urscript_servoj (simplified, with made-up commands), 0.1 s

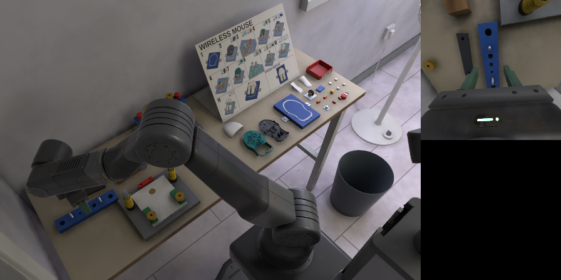R joints -48 49 64 0 67 141, 510 408 58, 0 -1 -100, -100 5 0, 58. Torso joints 365. Base. Camera -125 396 945, 51 -38 -77, -62 -79 -2
servoj([-0.8441, 0.8485, 1.1184, -0.0043, 1.1761, 2.4675])
rq_move(120)
set_torso([0.365])
set_base([0.000, 0.000, 0.0000])

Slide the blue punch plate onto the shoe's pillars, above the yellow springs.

servoj([-0.8454, 0.8553, 1.1213, -0.0043, 1.1679, 2.4687])
rq_move(136)
set_base([0.000, 0.000, -0.0003])
